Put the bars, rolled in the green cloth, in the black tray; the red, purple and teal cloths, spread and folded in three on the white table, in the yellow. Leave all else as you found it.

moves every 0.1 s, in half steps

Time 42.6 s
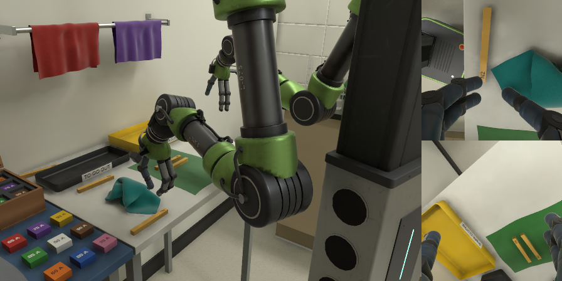C522 R506588573485598510541515410126t500425646i512574647m488574647e574570492 L465618456500600500419500558024t500521645i512480647m488480647e526571373

L490514441
L493516457
L494520474
L495524484
L495530491
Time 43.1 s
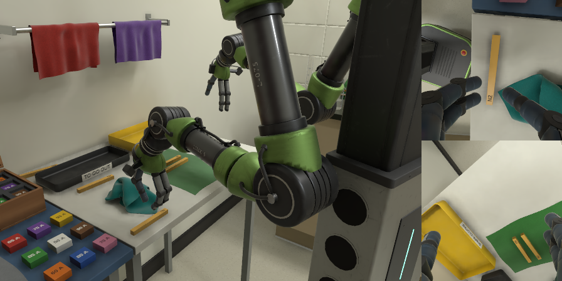C522 R506588573486598510541515410126t500425646i512574647m488574647e574570492 L463622447500600500419500558026t500522645i512479647m488480647e533568371

L498534494
L499532496
L499524496
hold
hold
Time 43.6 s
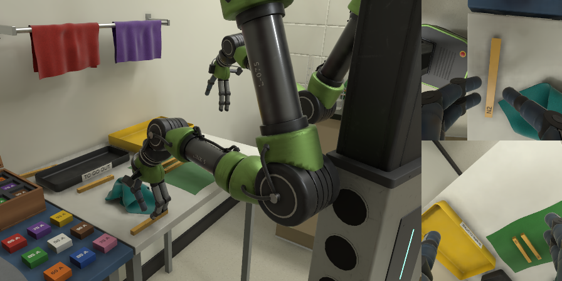C522 R506588573486598510541515410126t500425646i512574647m488574647e574570492 L462628446500600500419500558026t500522645i512479647m488480647e534568371

hold
hold
hold
L502500499
hold
L504500499
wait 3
L502502499
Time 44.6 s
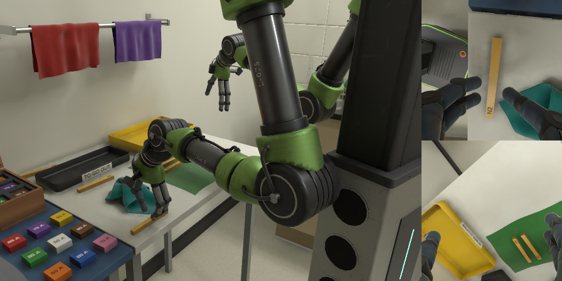C522 R506588573486598510541515410126t500425646i512574647m488574647e574570492 L463628446500600500419500558026t500522645i512479647m488480647e534568371

L502506499
L502512499
L502516499
L502518499
L502518499
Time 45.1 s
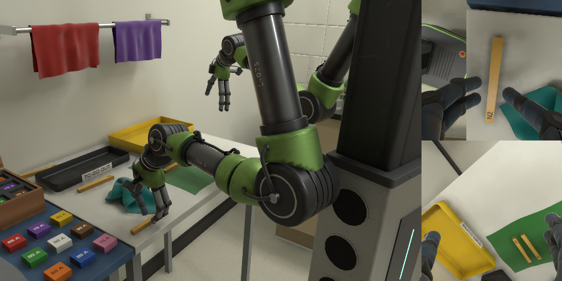C522 R506588573486598510541515410126t500425646i512574647m488574647e574570492 L463631446500600500419500558026t500522645i512479647m488480647e534568371

L503516497
L502512499
L502506499
hold
hold
Lt500496500i500505500m500504500
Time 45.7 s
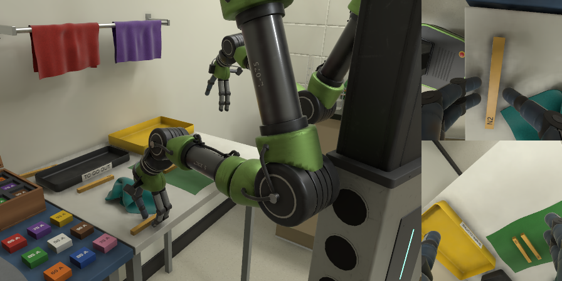C522 R506588573486598510541515410126t500425646i512574647m488574647e574570492 L463634446500600500419500558025t500522645i512479647m488480647e534568371

Lt500495500m500505500
Li500506500m500505500
Lt500495500i500506500m500505500
Lt500495500i500506500m500505500
Lt500495500i500506500m500505500
